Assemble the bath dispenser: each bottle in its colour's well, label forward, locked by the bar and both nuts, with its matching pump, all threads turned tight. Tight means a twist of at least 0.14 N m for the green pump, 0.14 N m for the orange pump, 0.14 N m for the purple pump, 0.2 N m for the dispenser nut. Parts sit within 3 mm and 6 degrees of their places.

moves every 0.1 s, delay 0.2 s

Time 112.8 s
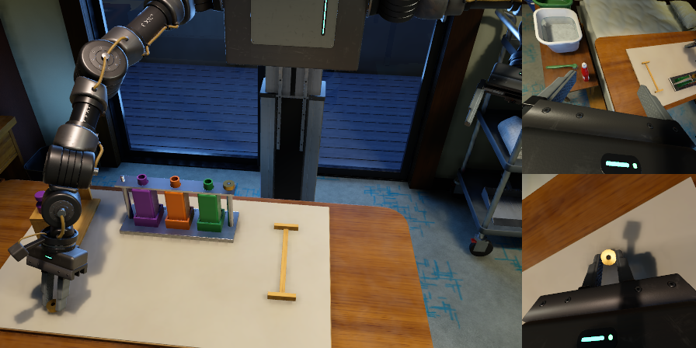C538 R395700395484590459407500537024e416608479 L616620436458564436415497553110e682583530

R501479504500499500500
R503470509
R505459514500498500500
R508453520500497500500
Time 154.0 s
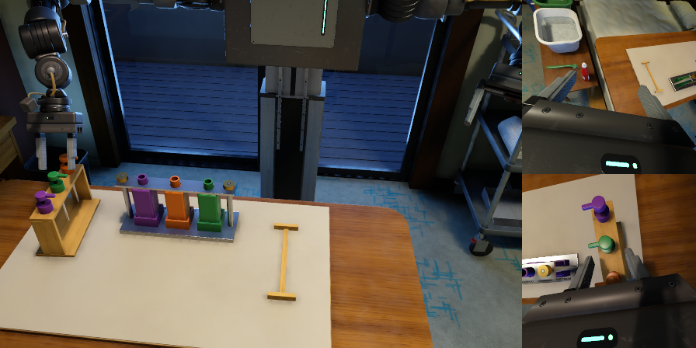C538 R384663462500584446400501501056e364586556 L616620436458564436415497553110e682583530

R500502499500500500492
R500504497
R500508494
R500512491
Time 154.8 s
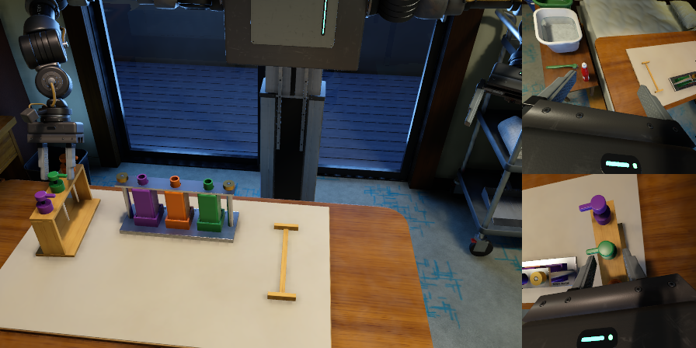C538 R384668458500584446400500500048e365586551 L616620436458564436415497553110e682583530

R500503498
hold
hold
R500500500500500500476
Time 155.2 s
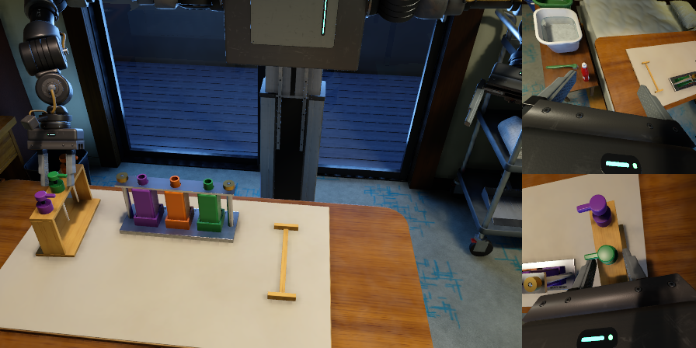C538 R384670456500584446400500500048e365586548 L616620436458564436415497553110e682583530

hold
hold
hold
hold
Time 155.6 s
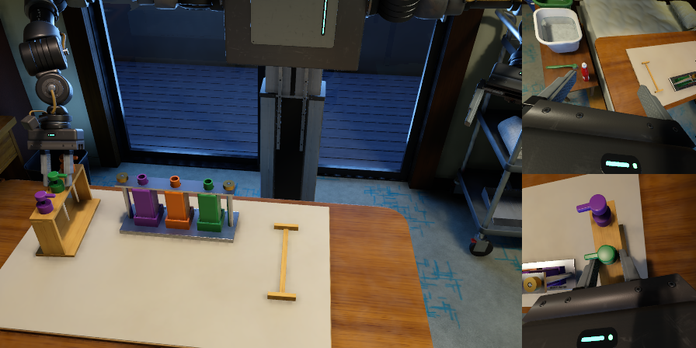C538 R384670456500584446400500500031e365586548 L616620436458564436415497553110e682583530

hold
hold
R500500500500500500490
hold
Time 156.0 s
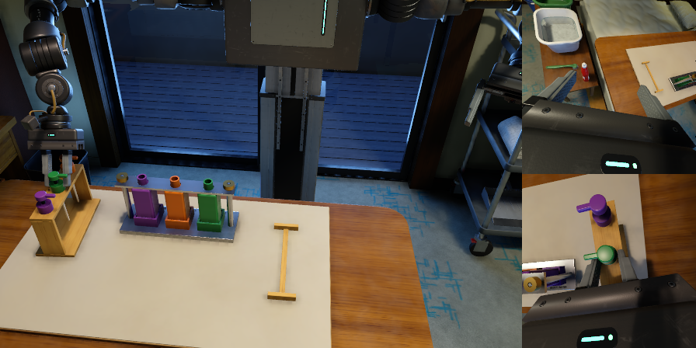C538 R384670456500584446400500500031e365586548 L616620436458564436415497553110e682583530

hold
hold
hold
R500496500
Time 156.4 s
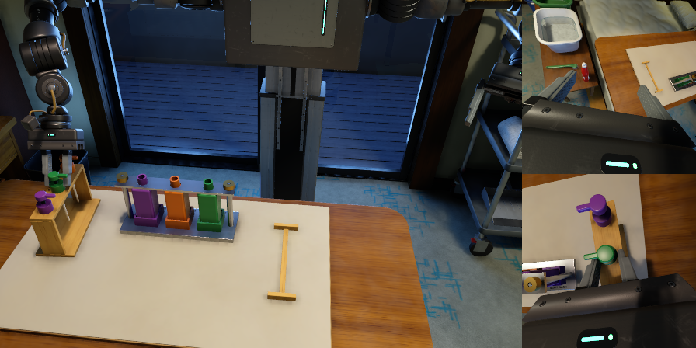C538 R384670456500584446400500500031e365586548 L616620436458564436415497553110e682583530

R500491501
R500483500
R500476500
R500469500
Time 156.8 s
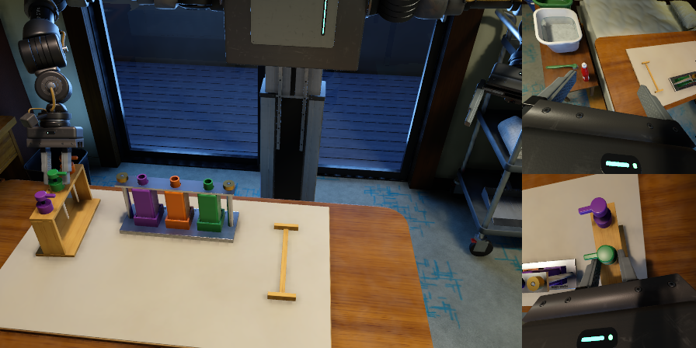C538 R384668456500584446400500500031e365586548 L616620436458564436415497553110e682583530

R500465500
R500463500
R501464500
R506465500500497500500
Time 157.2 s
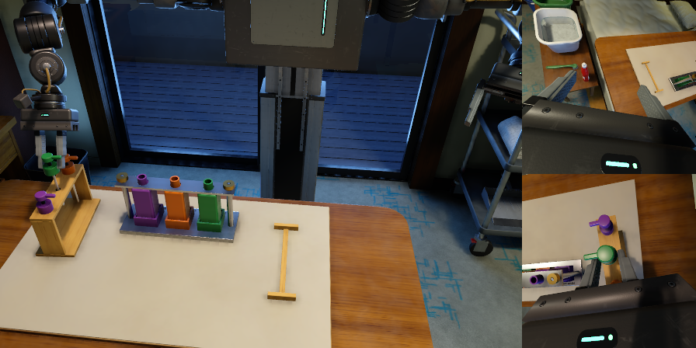C538 R384656456500584445400500500031e365584551 L616620436458564436415497553110e682583530

R514469499500493500500
R527474498500487500500
R540478497500480500500
R552483497500474500500
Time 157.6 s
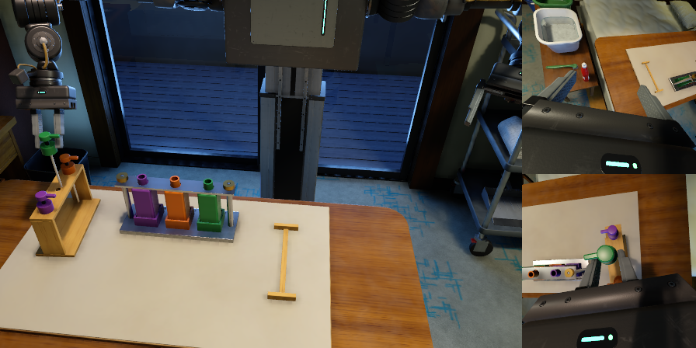C538 R388642456503584445400500494031e365581552 L616620436458564436415497553110e682583530

R559486496500470500500
R563490497500469500500e505485476
R563492498500468500500e507483472
R565494498500467499500e509485467
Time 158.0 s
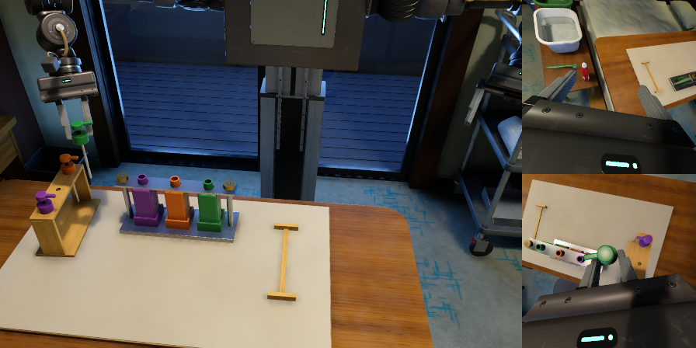C538 R411635455524584451411499455031e366576544 L616620436458564436415497553110e682583530

R564497498500467499500e512486462
R564499499500467499500
R563500499500468500500
R563501500500468500500
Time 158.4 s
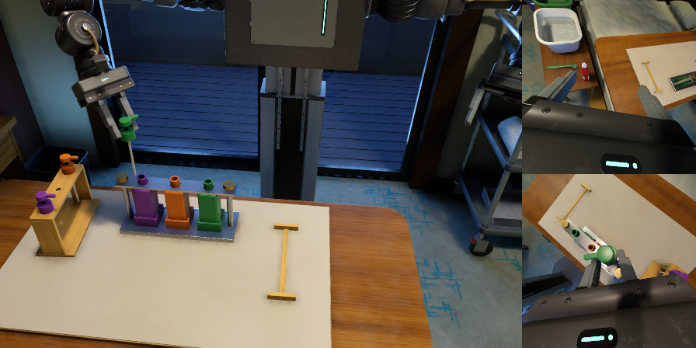C538 R434634455541584464435499424031e370571534 L616620436458564436415497553110e682583530

R561502500500468499500e528488450
R555503500500471499500
R547504500500475500500
R533504500500483500500
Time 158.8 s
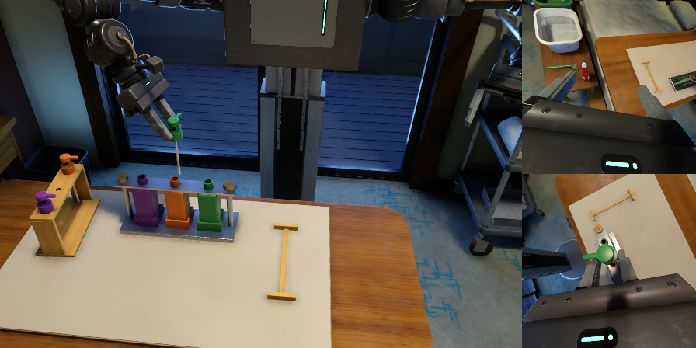C538 R461635456553584488478500402031e382565510 L616620436458564436415497553110e682583530

R521503500500489500500
R509502500500495499500
R503501501
hold
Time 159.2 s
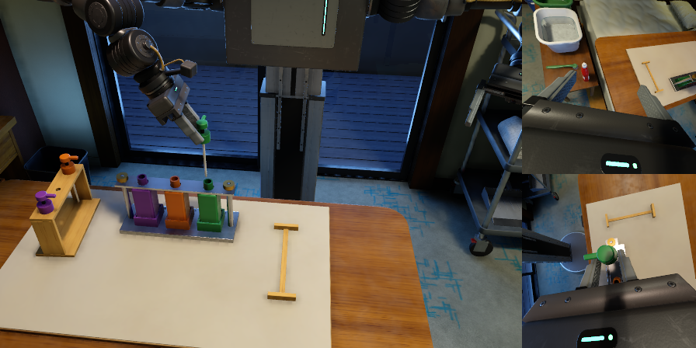C538 R471636456554584498496500400031e388565502 L616620436458564436415497553110e682583530

R500499500500500500500
hold
hold
hold
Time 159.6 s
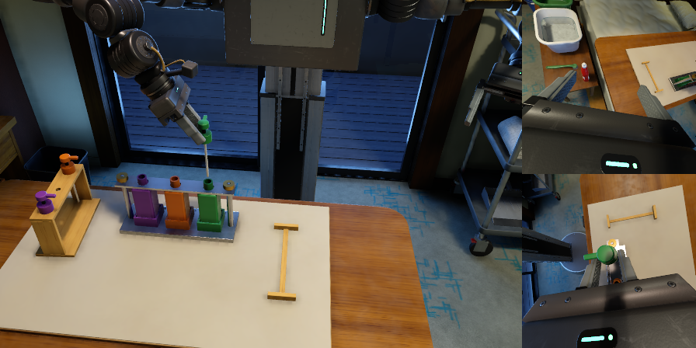C538 R471636456555584498496500400031e388565502 L616620436458564436415497553110e682583530

R499502500
R499505500
R499511500
R500516499
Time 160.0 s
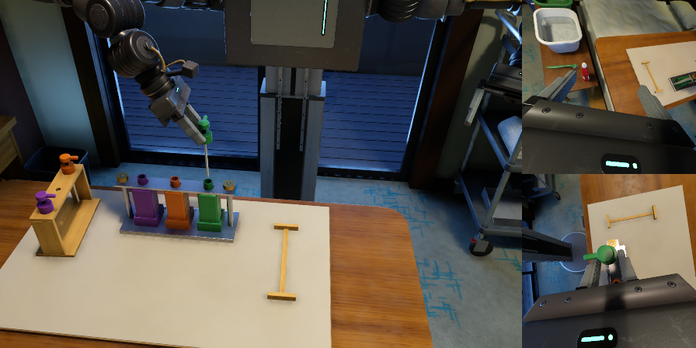C538 R471636456555584498496500400031e388565501 L616620436458564436415497553110e682583530

R500524499
R500531499500500501500
R499536500
R500538500e503518492
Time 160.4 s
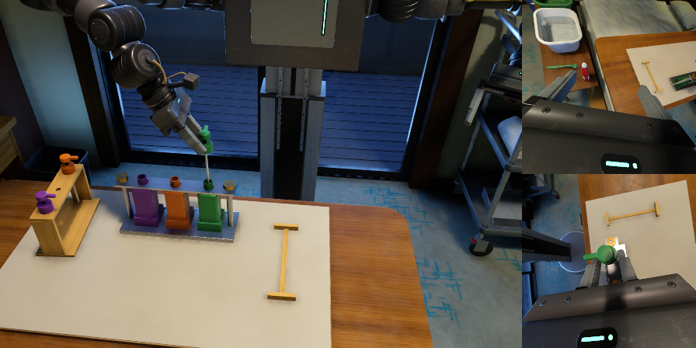C538 R471644456555584498496500400031e389568500 L616620436458564436415497553110e682583530

R500535501
R500530501
R500522500
R500514500
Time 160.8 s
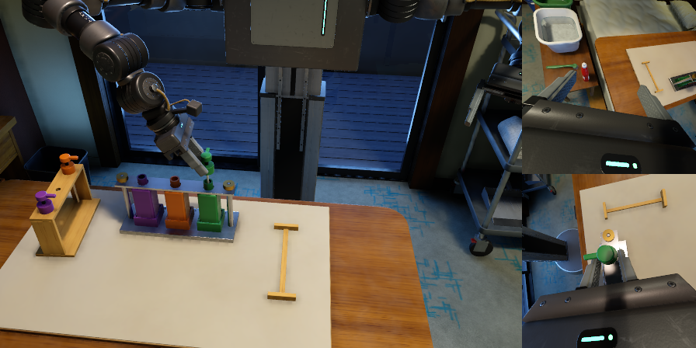C538 R471658456554584498497500400031e390576497 L616620436458564436415497553110e682583530

R500507500
hold
hold
hold
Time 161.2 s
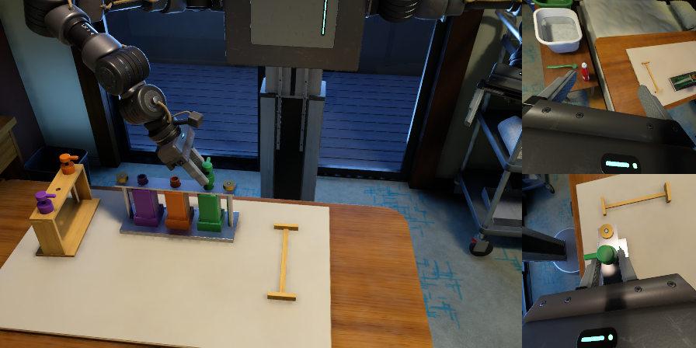C538 R471664456554584498496500400031e390580496 L616620436458564436415497553110e682583530

hold
R499501500
hold
R500503500
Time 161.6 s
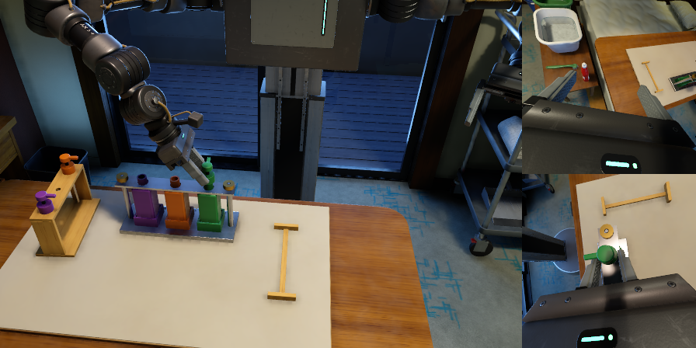C538 R471663456554584498497500400031e390580496 L616620436458564436415497553110e682583530

R500504500
R500505500
R500504500
R500504500
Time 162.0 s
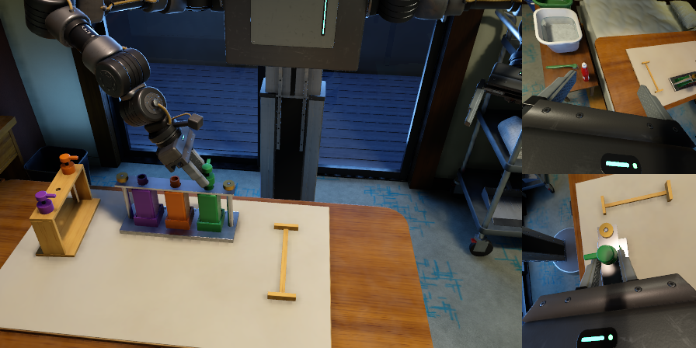C538 R471665456554584498497500400031e390581496 L616620436458564436415497553110e682583530

R500503500500500499500
R500503500
hold
hold
